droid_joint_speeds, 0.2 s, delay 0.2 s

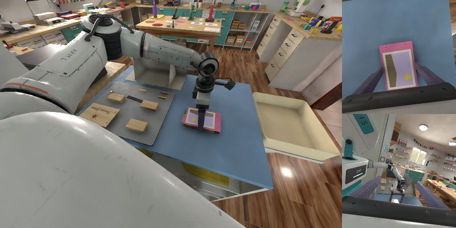R joints 58 52 -6 88 -41 90 -47, 425 -227 450, 2 100 -7, 99 0 16, 128. L joints 100 30 -110 90 -79 67 -16, 511 110 36, 4 -14 -99, -96 -30 0, 115. Torso joints 364. Base. Head 34 50. Camera 134 43 469, 54 36 -76, 55 -83 0

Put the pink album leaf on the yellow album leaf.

[0.00, 0.00, 0.00, 0.00, 0.00, 0.00, 0.00, 0.00, -0.03, 0.01, -0.01, 0.01, -0.03, -0.03, 0.01, 0.16, 0.000, 0.000, 0.000, 0.00, 0.00, 0.00]
